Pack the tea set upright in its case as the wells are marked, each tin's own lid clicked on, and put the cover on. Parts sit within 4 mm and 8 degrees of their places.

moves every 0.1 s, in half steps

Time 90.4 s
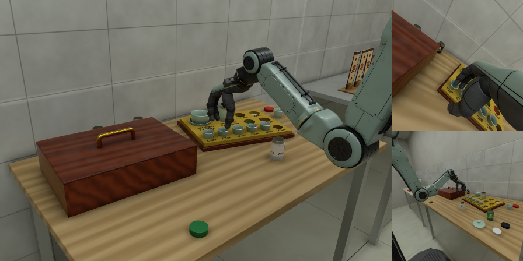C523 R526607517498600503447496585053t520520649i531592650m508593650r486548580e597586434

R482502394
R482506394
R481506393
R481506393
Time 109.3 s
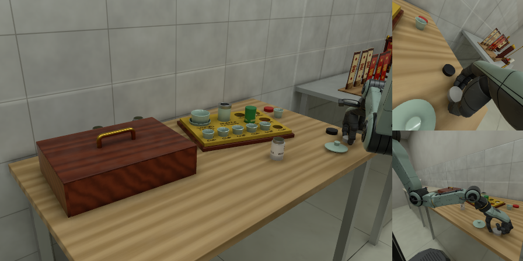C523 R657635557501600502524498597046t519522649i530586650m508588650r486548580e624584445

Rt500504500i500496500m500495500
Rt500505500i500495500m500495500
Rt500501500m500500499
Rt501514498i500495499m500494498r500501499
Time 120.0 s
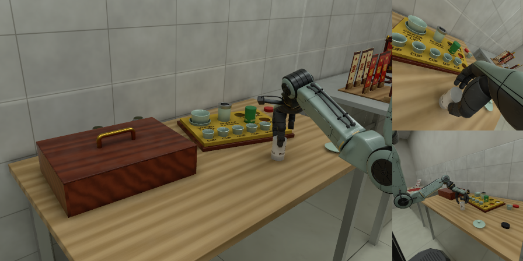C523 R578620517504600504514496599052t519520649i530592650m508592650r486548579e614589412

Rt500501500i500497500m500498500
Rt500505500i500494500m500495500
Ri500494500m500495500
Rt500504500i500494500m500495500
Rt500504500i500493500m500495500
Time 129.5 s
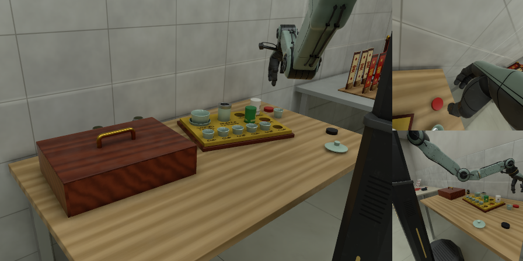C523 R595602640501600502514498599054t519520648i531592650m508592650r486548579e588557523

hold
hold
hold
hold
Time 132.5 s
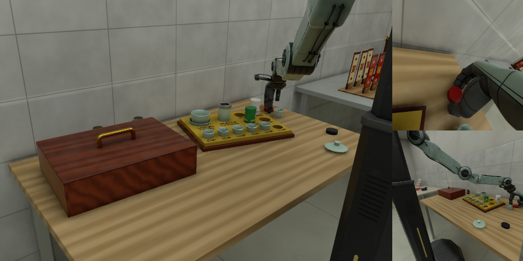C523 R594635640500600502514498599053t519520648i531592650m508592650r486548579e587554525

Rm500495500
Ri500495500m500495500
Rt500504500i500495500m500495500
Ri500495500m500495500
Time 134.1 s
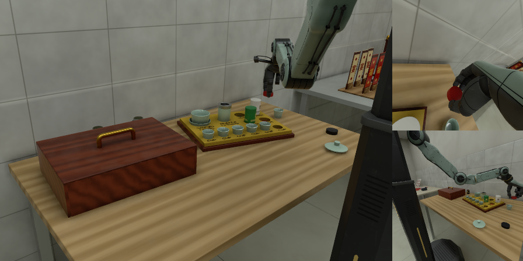C523 R589612633500600503513497599038t520527649i531584650m508584650r486550570e585564516

R455442444
R447452432497498500500
R438466423497496500500r500501499
R433478417497496500500
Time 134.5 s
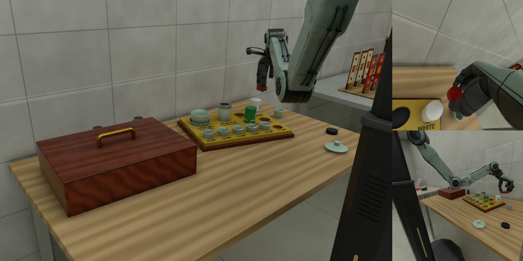C523 R577603618501600503511497599038t520527649i531584650m508584650r486551568e580572505

R431488413497496500500
R431496413
R430500414497496500500
R430502414
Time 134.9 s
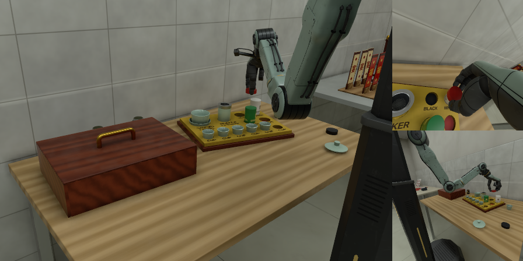C523 R562602599501600503509497600038t520527649i531584650m508584650r486551568e576580491

R430502414499496502500
R429502416499496502500
R425502418497496500500
R421500420497496500500
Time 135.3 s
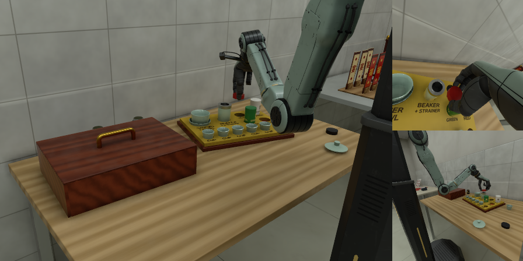C523 R547602580500600503506497600038t520527649i531584650m508584650r486551568e573585477

R419500425
R416502429497496500500
R412502430
R408502435499496502500
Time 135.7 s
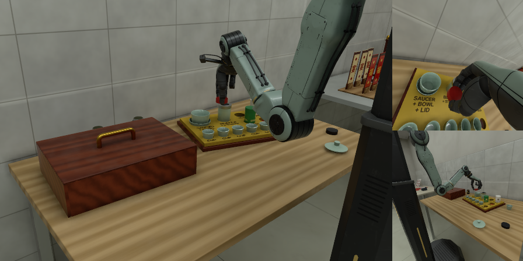C523 R528601565500600503504497600038t520527649i531584650m508584650r486551568e570587468

R406502438499496502500
R404500444497496500500
R402500450497496500500
R402502453499496502500
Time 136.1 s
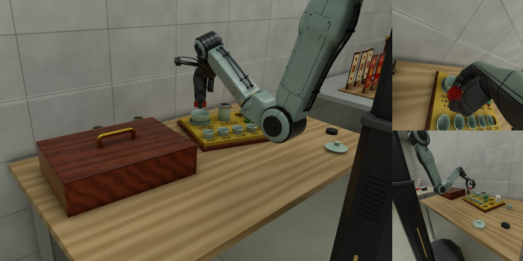C523 R507602552500600503502497600038t520527649i531584650m508584650r486551568e564586466

R400500456499496502500
R396500461500496500500
R396500466500496500500
R396500471499496502500
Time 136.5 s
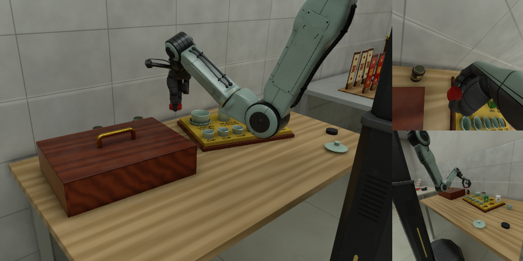C523 R484602544501600503499497600038t520527649i531584650m508584650r486551568e554584468

R393498474499496502500
R395498475499496502500
R393500477499496502500
R393500477
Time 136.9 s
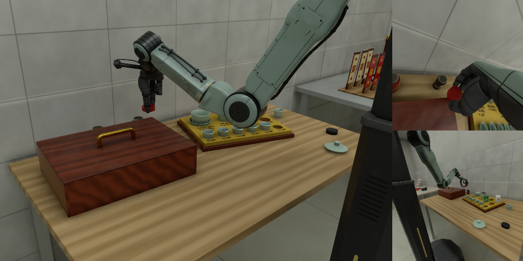C523 R460602539501600502496498600038t520527649i531584650m508584650r486551568e539577471

R393500477500496503500
R393504477
R395508478
R399512479499498502500
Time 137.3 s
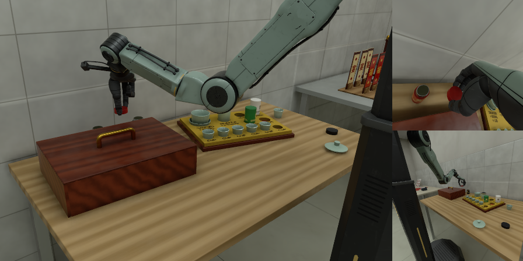C523 R437603533501600502495498600038t520527649i531584650m508584650r486551568e523568472

R412520482
R427528486
R437534489500498503500
R455538492
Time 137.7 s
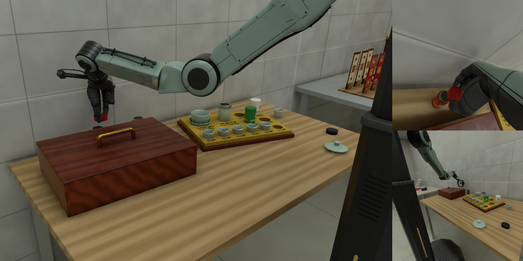C523 R421610530501600502494498600038t520527649i531584650m508584650r486551568e510556472

R475542496
R491530498
R499512502
R502502501
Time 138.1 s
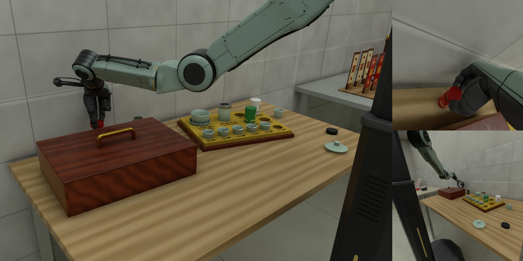C523 R419615530500600502494498600038t520527649i531584650m508584650r486551568e507553472

hold
hold
R502502504503500500500
R503504505
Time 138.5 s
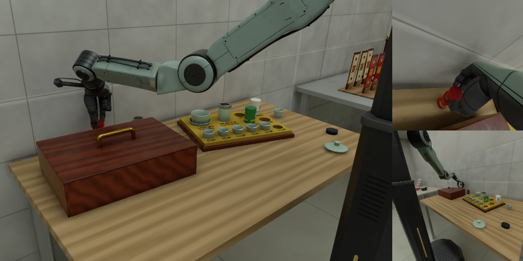C523 R419615530500600503494497600038t520527649i531584650m508584650r486551568e507554472

R503506502
R502506501
R502510501
R499514502502500501500
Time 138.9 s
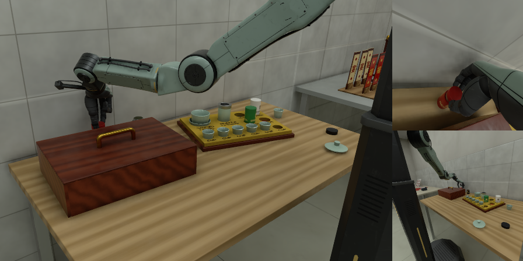C523 R419617531500600503494497600038t520527649i531584650m508584650r486551568e507554472

R500518500
R501520498
R500522500
R500526500
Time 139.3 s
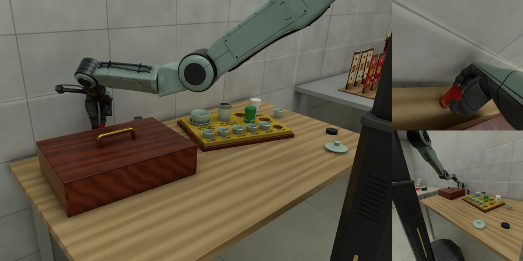C523 R419620531499600504494496600038t519527648i531583650m508584650r486551568e507553472

R503532500
R503536500
hold
hold
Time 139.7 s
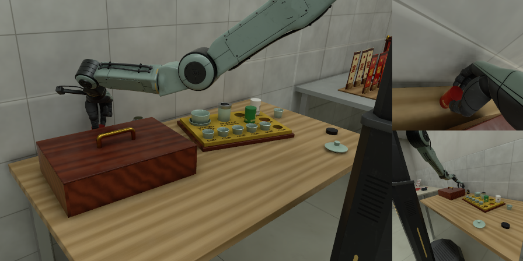C523 R419621531498600504494495600038t518527648i531583650m508584649r486551568e506553473

R501520498
R501506498
R501496498
R501488498
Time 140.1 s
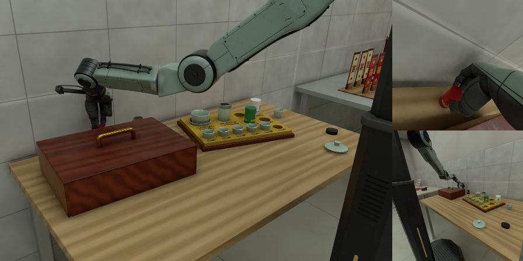C523 R419620531500600504494496600038t519527648i532583650m508584649r486551568e507554472

R501484498
R503486500
R502492501
hold
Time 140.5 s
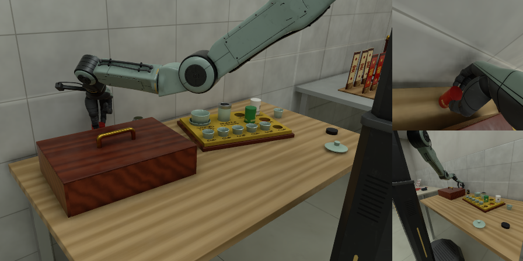C523 R419618531499600504494496600038t519527648i532583650m508584649r486551568e508554472

hold
R500500500
hold
R501488498
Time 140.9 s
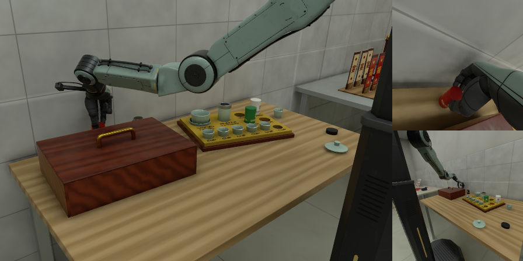C523 R419618531499600504494496600038t519527648i532583650m508584649r486551568e507554472

R503468500
R509442502
R518418504
R533408506498502499500
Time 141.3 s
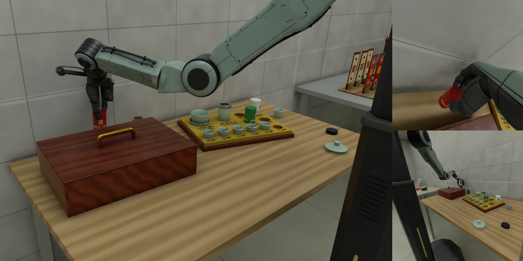C523 R422603531499600504494496600038t519527648i532583650m508584649r486551568e510557472

R549414508
R564426510498504499500
R577436512
R588448514501504498500
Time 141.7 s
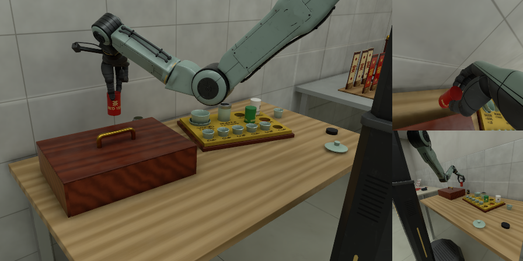C523 R437588533499600504496496600038t519527648i532583650m508584649r486551568e516563473

R597460516500506497500
R602472517500506497500
R603482518500506497500t503536488
R605486519500506497500
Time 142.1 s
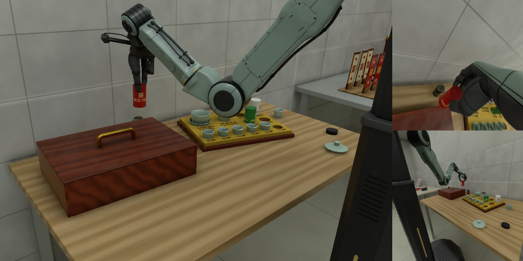C523 R459582537499600504500496600038t519527648i532583650m508584649r486551568e528571473

R605488519500506497500
R605490519500506497500
R603490521500506497500
R603490525500506497500
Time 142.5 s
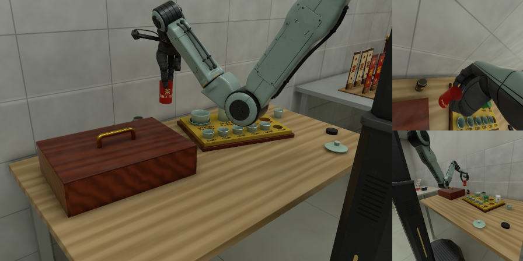C523 R482579541500600504504496600038t519527648i532583650m508584650r486551568e540577473

R603492528500506497500
R600490531500506497500
R601490534500506497500
R600490538500506500500
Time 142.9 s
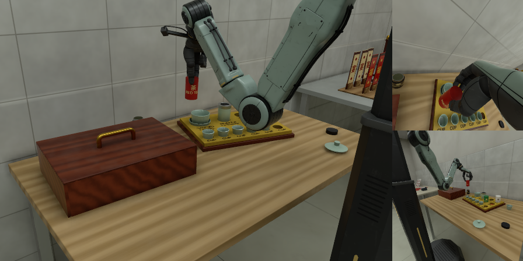C523 R504577548501600504508496600038t519527648i532583650m508584650r486551568e550581475

R597490539500506500500
R596488540500506497500t502535489m500482493
R595490544
R592490548501506498500
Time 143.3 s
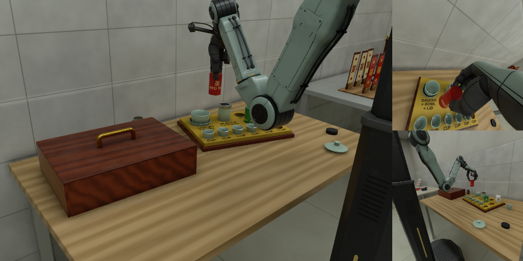C523 R525575558501600503512497599038t518527648i532583650m508584650r486551568e558582478

R591488549501506498500
R590488551501506498500
R589488552501506498500
R589492555501506498500
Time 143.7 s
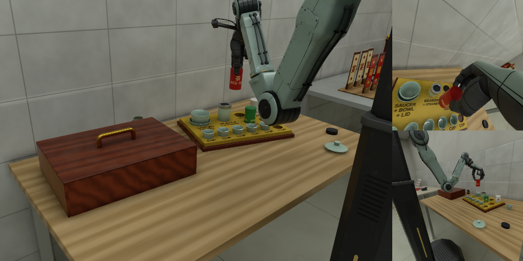C523 R545573569501600503516496599038t518527648i532583650m508584650r486551568e565582484

R589496555501506498500
R587506554501506498500
R586518553501506498500
R580534551
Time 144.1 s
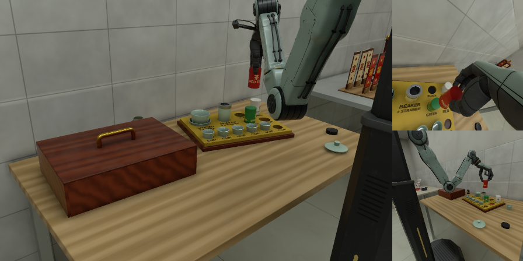C523 R565575581502600503520497598038t518527648i532583650m508584650r486551568e572580490

R574554546501504498500
R561572538501506498500
R546586529
R532594520503502500500
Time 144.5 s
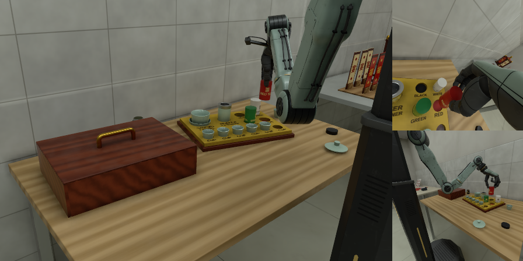C523 R578592589502600503523497597038t518527648i532583650m508584650r486551568e578582486

R520598511
R509590505503502500500
R503570502
R498544499
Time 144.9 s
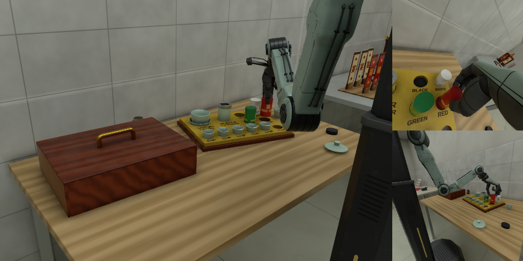C523 R580609591502600503524496597038t518527648i532583650m508584650r486551568e580585479

R497520498
R497506500
hold
hold
hold
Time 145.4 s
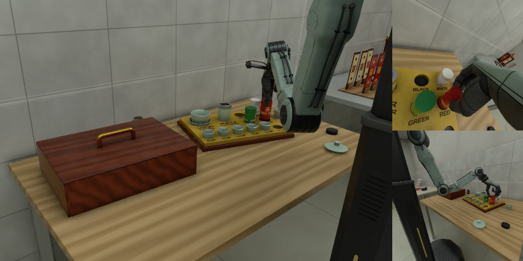C523 R580611591503600504524496597038t518527648i532583650m508584650r486551568e579585478

R500502497501500498500
R500506497
R498518499
R498528499
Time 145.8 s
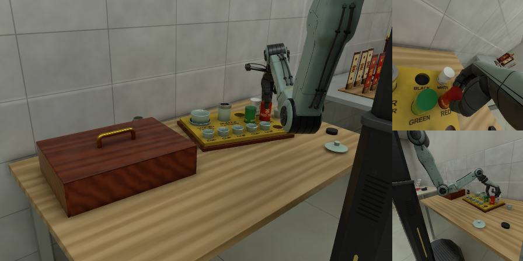C523 R580614590503600504524495597038t518527648i532583650m508584650r486551568e579585477

R500526500
R500514500
R500504500
hold
R500502500
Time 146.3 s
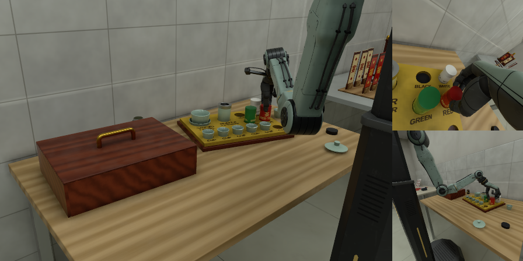C523 R580616591503600504523495597038t518526648i532583650m507584649r486551568e579586475

hold
Rt502527493i498487497m499486495
Rt501509498i499496499m500495498
Rt500499500i500501500m501500500
Rm501501500
Ri500501500m500501500
Rt500500499
Rt500498500i500503500m500503500
Rt500494500i499507500m500507500r500499503
R500498500t501494500i499508500m500508500r500498507
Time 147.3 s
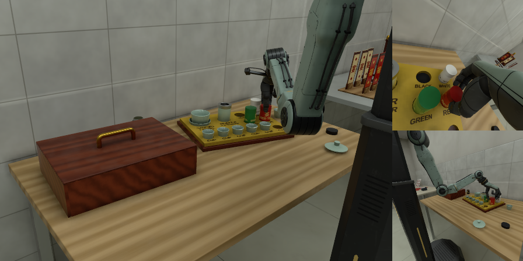C523 R580617590503600504524495597047t518522648i532588650m508589650r486551568e579586475

R503480500t501497500i499504500m500504500r500497508
R510462497r500498508
R542464492m500499500
R575478486500504500500t500501500r500500503
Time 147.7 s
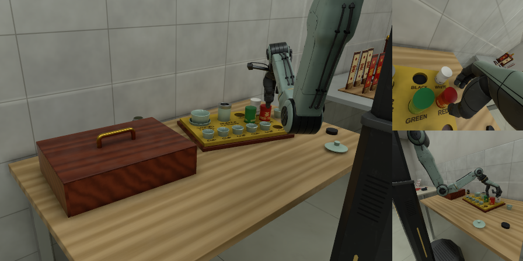C523 R584611590503600505524495597055t519519648i531592650m508593650r486548578e580585476

R595496480499506502500r500500502
R601508478499508502500
R603518479499510502500
R603522479499512502500
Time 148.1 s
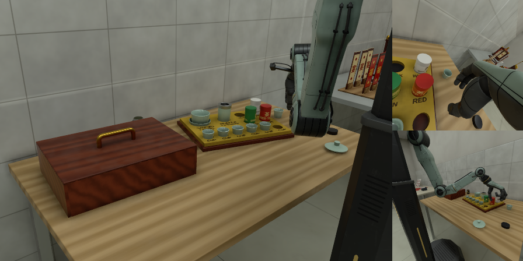C523 R606612585502600504529496596054t519520648i531592650m508593650r486548580e585586474

R604524478498512499500
R603524477498510499500
R601528478500510500500
R600532480500510500500
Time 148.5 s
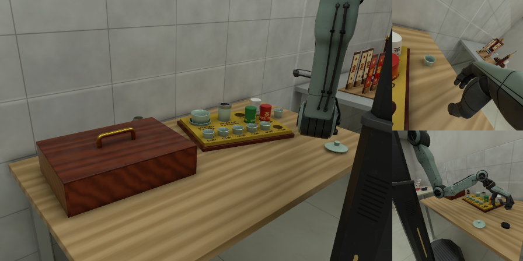C523 R628618580501600503537497593054t519520648i531592650m508593650r486548580e590586472

R596538479498510499500
R589544481498508499500
R563544488500504500500
R532538495
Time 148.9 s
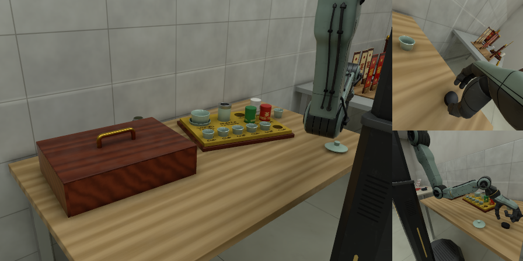C523 R647627577500600502542498591054t519520648i531592650m508593650r486548580e595585473

R511522499
R501508498
hold
hold
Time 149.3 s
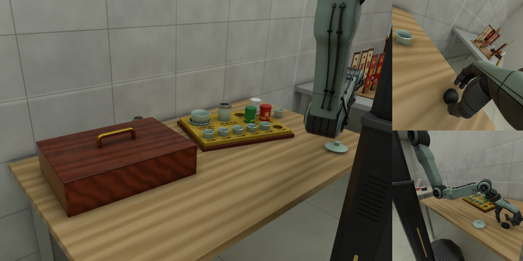C523 R648630576501600502542498591054t519520648i531592650m508593650r486548580e595585473

hold
R497508500500502500500
R496518499
R497522500
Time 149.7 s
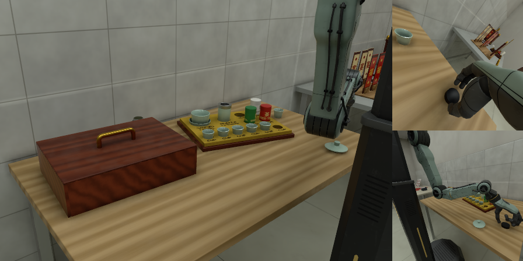C523 R648632576501600502543498590054t519520648i531592650m508593650r486548580e595585472

R500520500
R500514500
R500508500
R500504500501500498500
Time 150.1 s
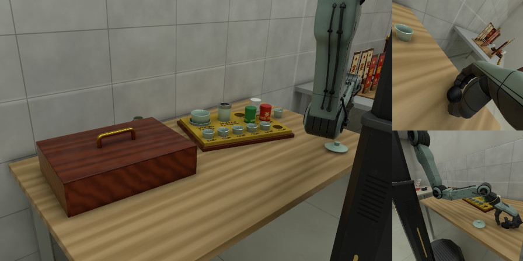C523 R648635576501600502543498590054t519520648i531592650m508593650r486548580e595585472

hold
hold
Rt500500501
Rt500501501i500498500m500499500
Rt500505500i500495500m500495500
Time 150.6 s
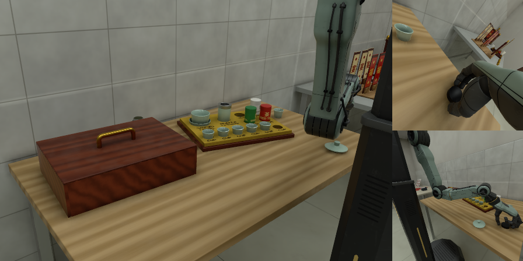C523 R648635576501600502543497590052t519520649i531591650m508592650r486548580e595585472

Ri500495500
Rt500505500i500495500m500495500
Rt500504500i500495500m500495500
Rt500504500i500495500m500495500
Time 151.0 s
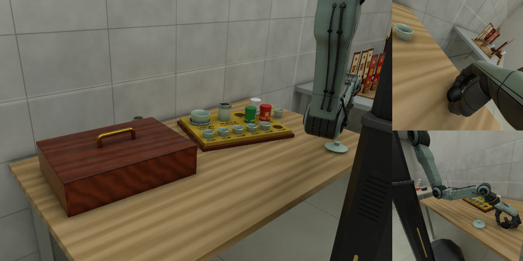C523 R648635576501600502543497590043t519524649i531585650m508585650r486548580e595585472

Rt500501500i500498500m500495500
Rt501506499i500497499m500498499
Rt502521496i499491498m500493498r500501497
Rt503534491i498485496m499487495r500500496
R500498500t503537488i498482495m499484494
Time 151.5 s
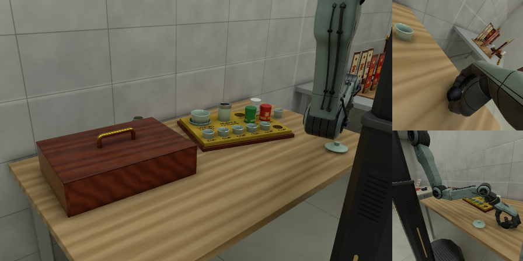C523 R648635576501600502543497590039t519526649i531584650m508584650r486549577e595585472

R497480500t503537489i498480495m499482494r500500497
R494456501r500500497
R480430499r500500497
R460414496t504537488r500501497
